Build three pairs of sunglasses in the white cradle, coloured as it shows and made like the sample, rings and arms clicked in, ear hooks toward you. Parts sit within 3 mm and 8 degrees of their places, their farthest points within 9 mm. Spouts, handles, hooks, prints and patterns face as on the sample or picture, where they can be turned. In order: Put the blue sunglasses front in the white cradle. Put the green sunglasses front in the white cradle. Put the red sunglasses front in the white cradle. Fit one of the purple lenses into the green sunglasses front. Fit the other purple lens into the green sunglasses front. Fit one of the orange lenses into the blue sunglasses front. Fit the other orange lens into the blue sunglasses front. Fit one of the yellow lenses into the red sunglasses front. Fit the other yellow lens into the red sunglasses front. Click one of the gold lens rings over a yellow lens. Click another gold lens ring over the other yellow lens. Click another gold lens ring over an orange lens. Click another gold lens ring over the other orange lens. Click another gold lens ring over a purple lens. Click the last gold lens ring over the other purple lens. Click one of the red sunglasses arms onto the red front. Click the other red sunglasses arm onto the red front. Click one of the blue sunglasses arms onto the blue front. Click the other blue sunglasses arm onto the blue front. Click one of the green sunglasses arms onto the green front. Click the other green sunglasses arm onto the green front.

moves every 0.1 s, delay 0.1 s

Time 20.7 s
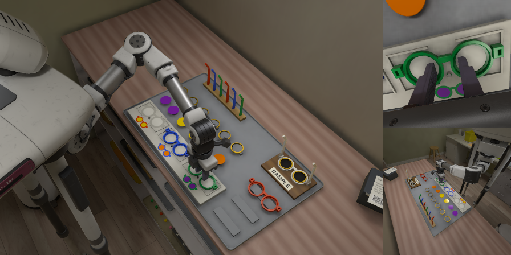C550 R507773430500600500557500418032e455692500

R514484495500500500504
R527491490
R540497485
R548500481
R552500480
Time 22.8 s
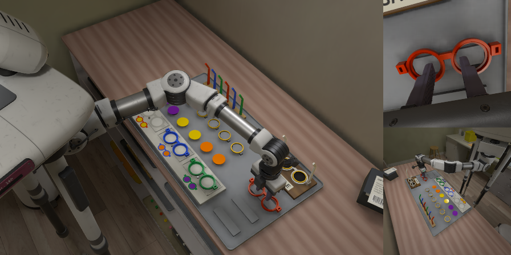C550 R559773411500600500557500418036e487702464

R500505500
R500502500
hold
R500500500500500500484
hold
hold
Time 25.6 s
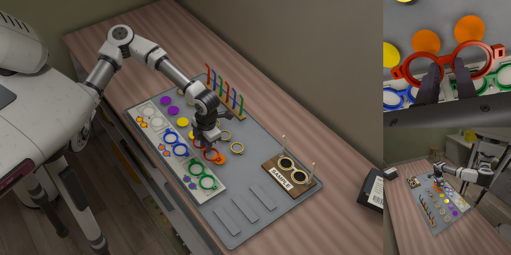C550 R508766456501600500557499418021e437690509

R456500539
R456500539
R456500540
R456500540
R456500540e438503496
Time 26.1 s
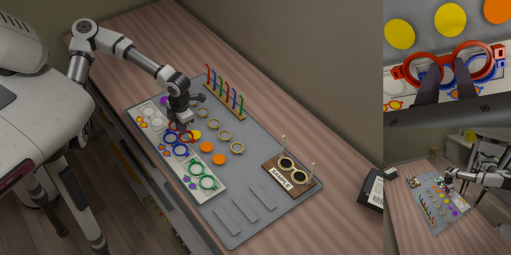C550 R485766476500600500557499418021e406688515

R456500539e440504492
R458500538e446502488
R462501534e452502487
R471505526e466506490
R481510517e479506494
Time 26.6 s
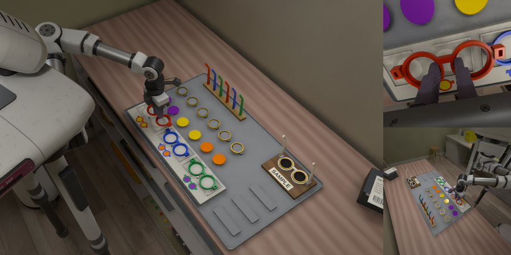C550 R463766496500600500557499418021e376690510

R491513508e492505498
R497512503501500500500e499504500
R500507500e501504501
hold
R500500500
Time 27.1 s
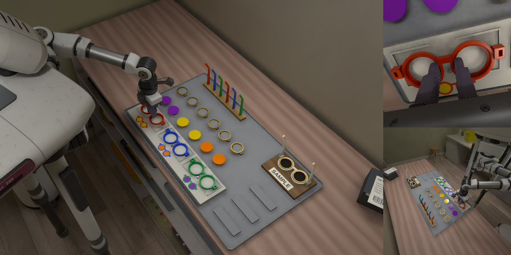C550 R458771500500600500557500418021e371692509

hold
R500501500
R500502500
R500503500
R500503500
R500503499
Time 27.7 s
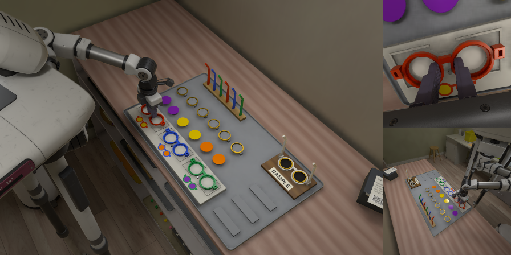C550 R458772500500600500557500418021e371693509

R500504499
R500504500
R500503500
R500503500500500500510
hold
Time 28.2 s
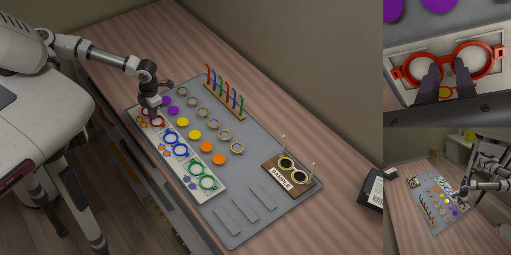C550 R458774500500600500557500418021e371694510

hold
hold
hold
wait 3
R500494500
R501488501500501500500
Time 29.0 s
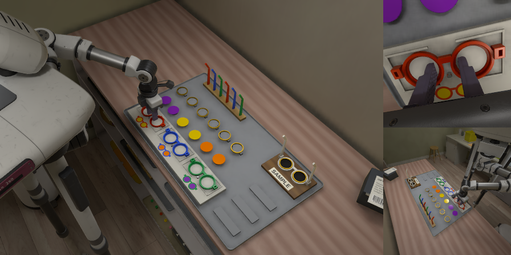C550 R458774500500600500557500418031e371694510

R501483503500505500500
R502484506500510500500
R505490511500519500500
R507497515500528500529
R509500519500534500500
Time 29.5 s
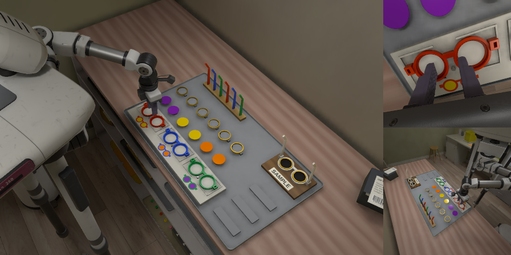C550 R459767502500600500545500411031e371692509

R510500520500537500500
R510500521500539500500
R510500521501539500500
R510500522501539500500
R510500521500539500500
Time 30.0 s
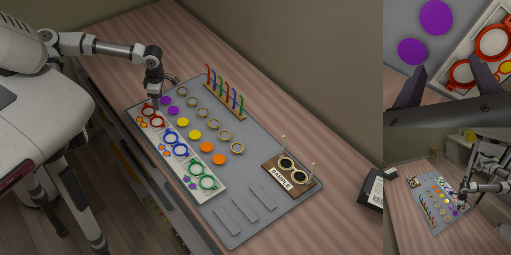C550 R464767513500600500482500402060e375696512

R510500521500539500500
R509501520500537500500
R508505517500531500500
R506509513500523500500
R504511507501514500500
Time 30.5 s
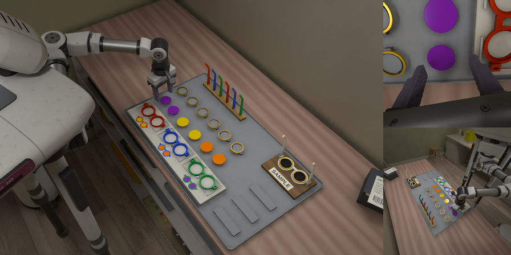C550 R469768523500600499426500433060e380700514

R501511503501506500500
R500507500500502500500
hold
hold
hold
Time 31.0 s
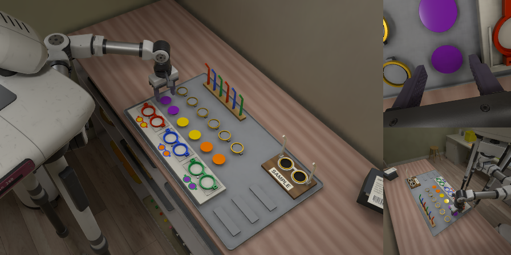C550 R470772525500600500418500443060e381703515

R500506499
R501511499
R501512499
R500509499
R500505499
R500502500
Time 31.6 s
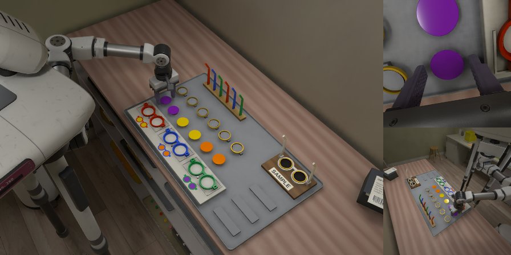C550 R470776525500600500418500443060e381705515

hold
R500500500500500500484
hold
hold
hold
hold
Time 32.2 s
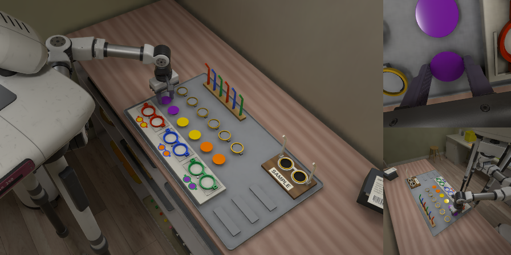C550 R470777524500600500418500443046e381705515

hold
R500499501
R500494501
R500487500
R502478495
R504474490
R509480479
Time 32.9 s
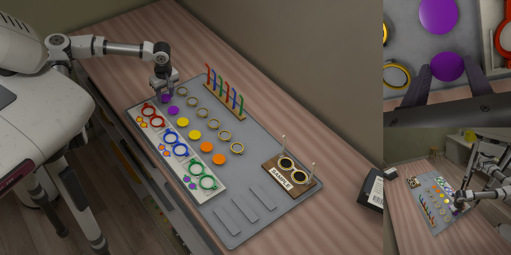C550 R470772524500600500418500443046e381703515

R513489467
R518496456
R521499450
R522500447e530499505
R522500447e532500505
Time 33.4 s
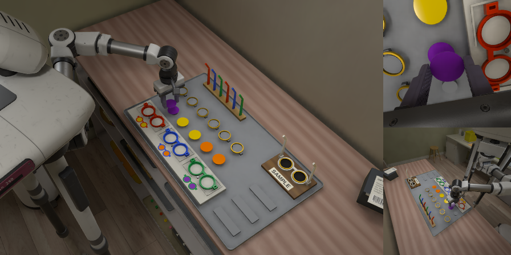C550 R477766506500600500418500443046e389698516

R521500448
R521500448
R521500448
R522500447
R522500447
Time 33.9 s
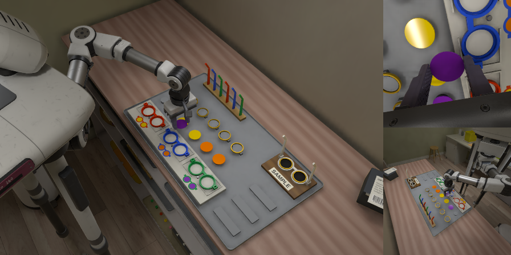C550 R489766479500600500418500443046e408697517

R521500448
R521500448
R521500448
R522500447
R522500448
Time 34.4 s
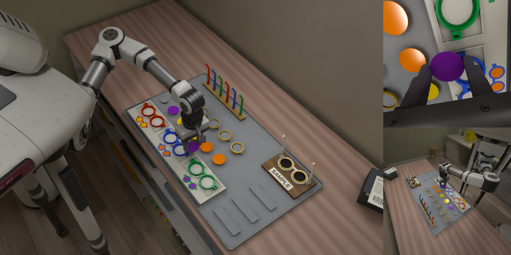C550 R500766452500600500418500443046e434696512

R521500449
R519501452
R516503461
R512506472
R507509485
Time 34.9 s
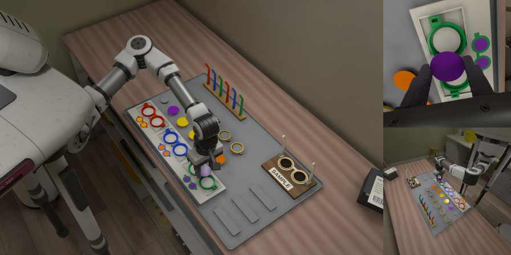C550 R510767428500600500418500443046e457695499

R502510494
R500507499
hold
hold
hold
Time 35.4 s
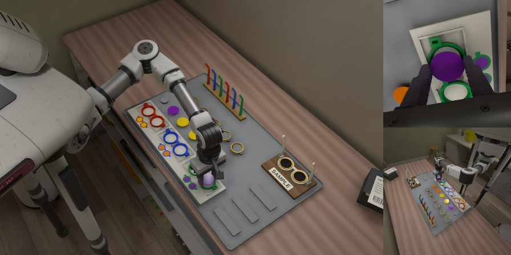C550 R512770424500600500418500443046e461697497

R500502500
R500504499
R500506499
R500506500
R500505500
R500504500500500500506
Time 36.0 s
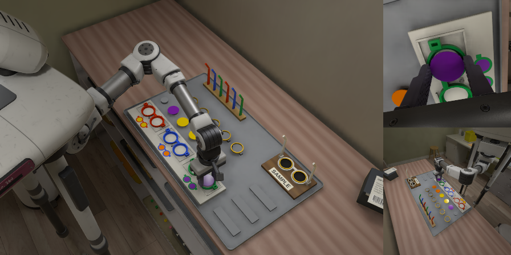C550 R512772423500600500418500443046e462698497

hold
hold
hold
hold
hold
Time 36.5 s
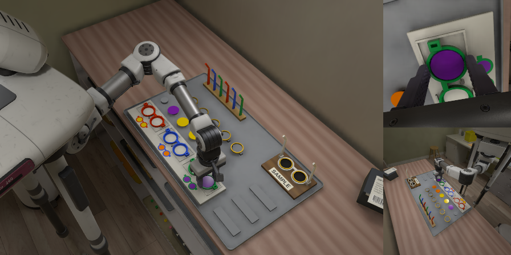C550 R512773423500600500418500443052e462699497

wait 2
R500494500
R500488502
R497484507
R494485515500500500509
R489489529
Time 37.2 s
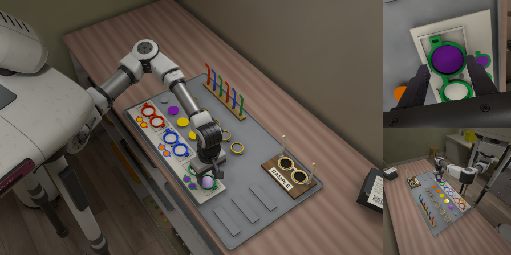C550 R511769424500600500418500443052e460697497

R485496541
R482500550
R480500553e450503526
R479500555e448504523
R479500555e448504519
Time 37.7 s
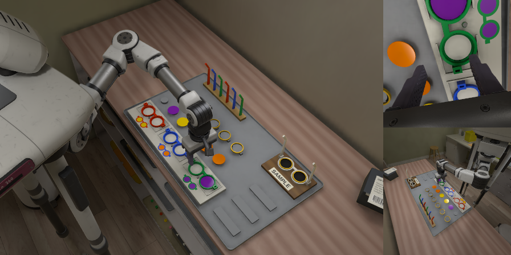C550 R504766445500600500418500443061e441695509

R479500555
R480500555
R480500555
R479500555
R479500555
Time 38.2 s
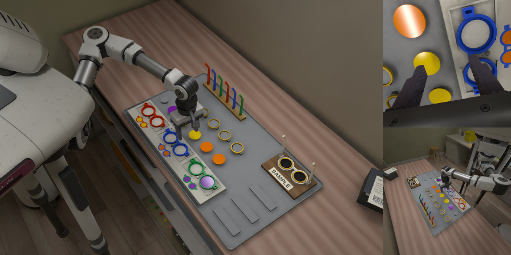C550 R493766473500600500418500443061e414697517

R479500554
R480501554
R480502551
R484506543
R488511533
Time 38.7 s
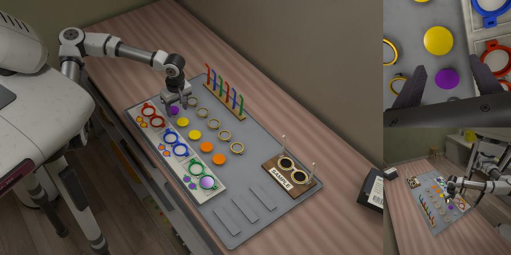C550 R482767501500600499418500443061e394699517

R493514519
R497513508
R499508502
hold
hold
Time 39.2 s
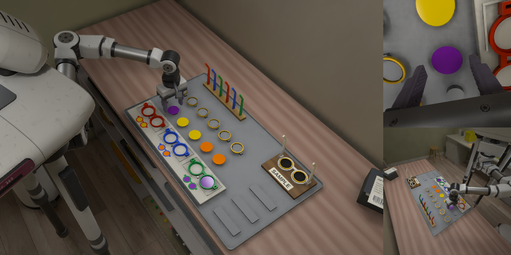C550 R478772510500600499418500443061e389702516

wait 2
R500505499
R500511499
R500512500
R500509500
hold
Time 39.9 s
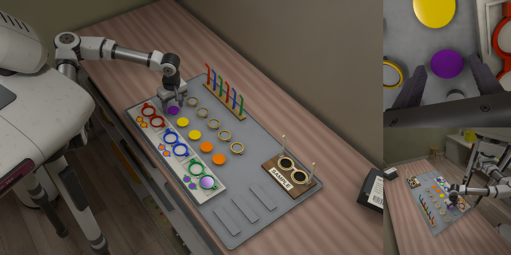C550 R478775510500600500418500443061e390703517

hold
R500500500
R500500500501500500484
hold
R500500500500500500500
hold
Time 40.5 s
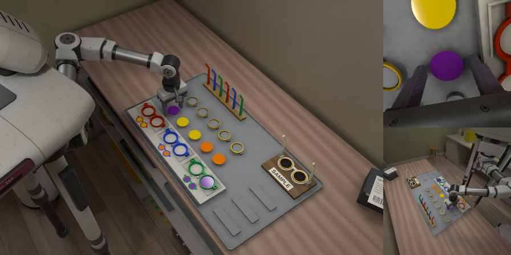C550 R478776510500600501418500443061e390704517

hold
hold
R500497500500500500497
R500491500
R501482498
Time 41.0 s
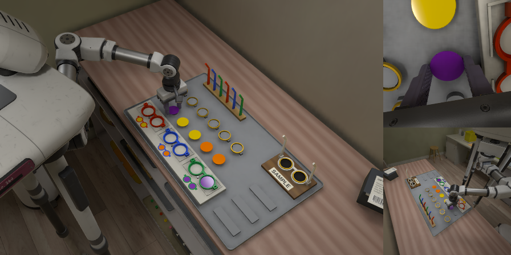C550 R478776510500600500418500443046e390704517

R502475493
R506476483
R510484470
R514493458
R516498450
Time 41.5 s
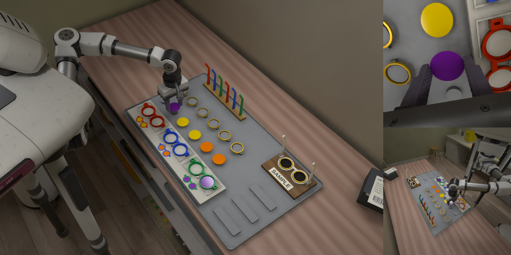C550 R481766504500600500418500443046e392698516

R517500446
R517500445
R517500444
R518500444
R518500445e546500495
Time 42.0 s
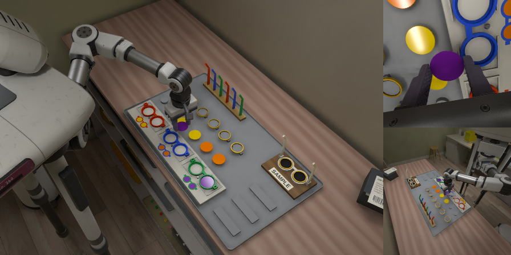C550 R488766479500600501418500443046e410696517

R518500445e549502492
R517500446
R517500447
R515502453
R512505463
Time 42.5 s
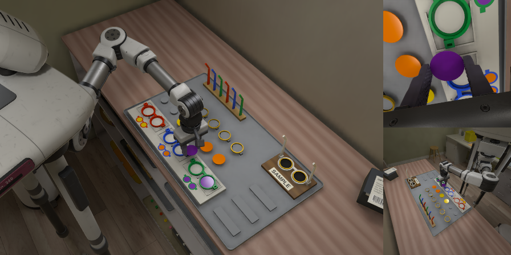C550 R498766449500600501418500443046e435695511

R508508476
R503510488
R501508496
R500504500
hold
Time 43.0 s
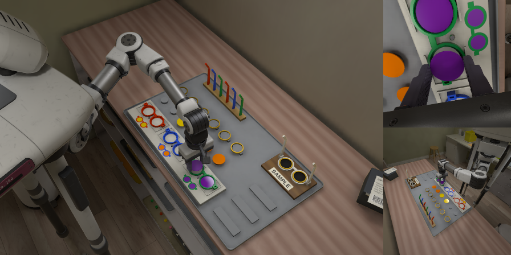C550 R502769437500600500418500443046e447697506

hold
R500503501
R500506501
R500507501
R500506500
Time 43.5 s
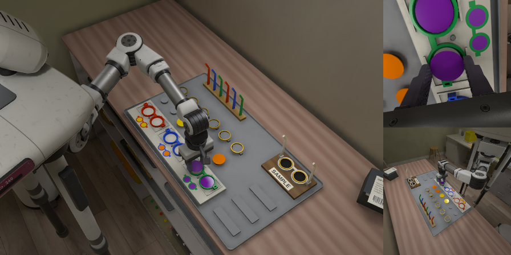C550 R502771438500600500418500443046e447697507

R500505500
R500504500500500500506
hold
hold
hold
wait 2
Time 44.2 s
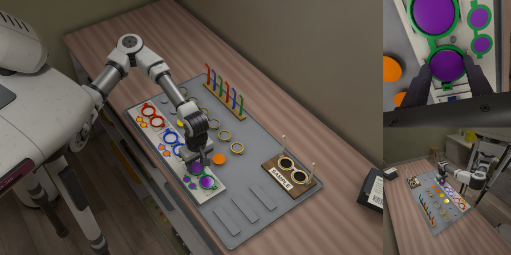C550 R502773438500600500418500443046e447698507

hold
R500502500
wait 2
R500494500
R501487500
R508484504
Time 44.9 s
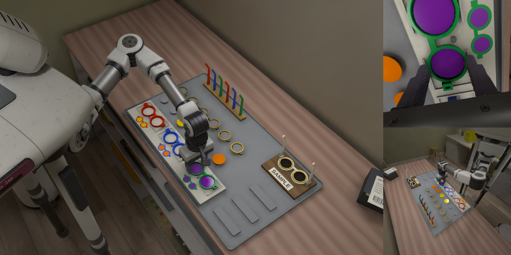C550 R502772438500600500418500443052e447698507

R517485509500500500509
R530491518
R540498523
R540506522
R533511518
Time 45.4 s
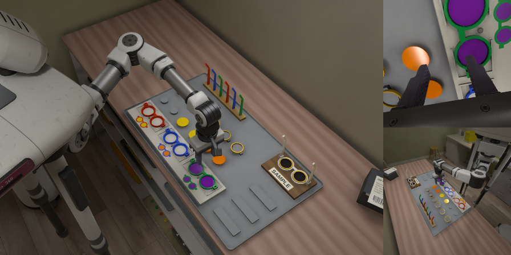C550 R513767444500600500418500443052e449697505

R520513511
R509513506
R503508502
hold
R500500499
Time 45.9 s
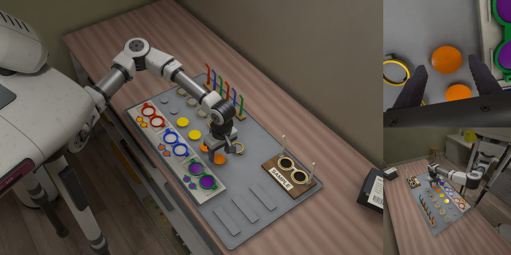C550 R523772449500600500418500443061e453701504

hold
hold
hold
R500506500
R499511500
R499512500
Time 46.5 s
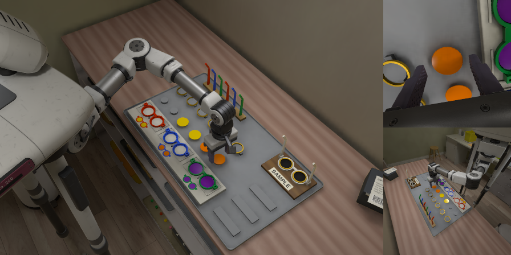C550 R523772449500600500418500443061e453701504

R500509500
hold
hold
hold
R500500500500500500484
hold
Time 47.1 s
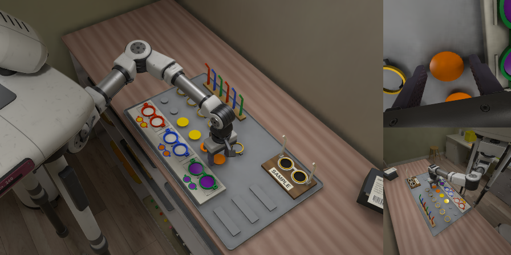C550 R523777449500600500418500443061e453703504

hold
hold
hold
hold
R500497500
R500491500
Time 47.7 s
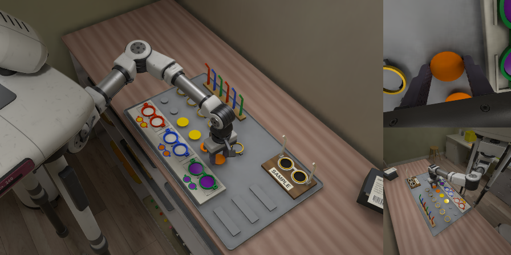C550 R523777449500600500418500443046e453703504

R498483501
R494475502
R486476504
R475483507
R463492510
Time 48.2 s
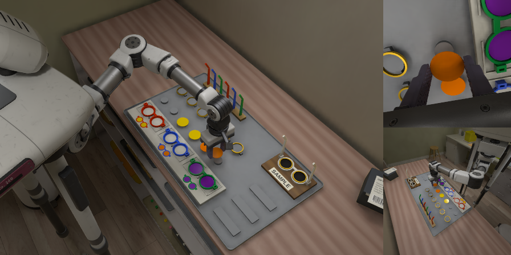C550 R519767450500600500418500443046e450698505

R453497513
R450499514
R450500513
R456502511
R466505509
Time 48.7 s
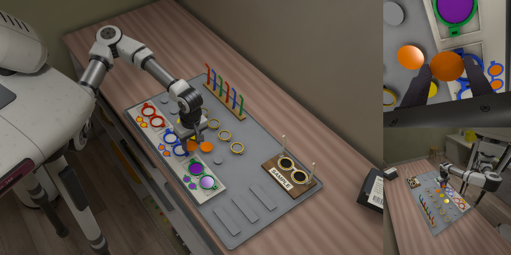C550 R495766456500600500418501443046e429694513

R479508506
R490510503
R497509501
hold
hold
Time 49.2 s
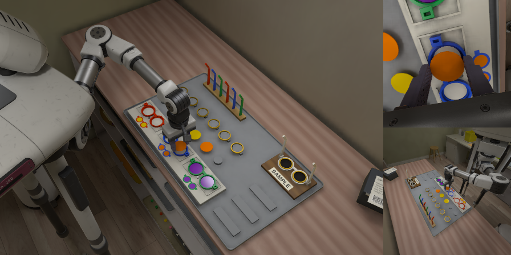C550 R487770459500600500418500443046e419695516

hold
R500503499
R500506499e500507502
R500507499
R500506500
R500505500
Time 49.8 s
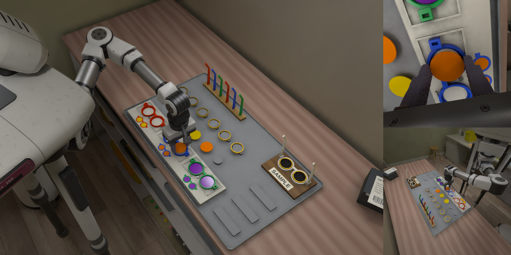C550 R487772458500600500418500443046e420698516

R500504500500500500506
hold
R500501500
hold
hold
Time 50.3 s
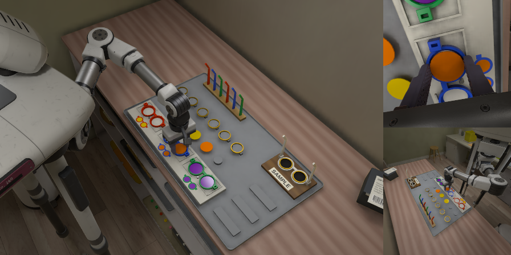C550 R487773458500600500418500443051e420698516

hold
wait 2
R500494500
R502487500
R509483502
R520485504500500500508
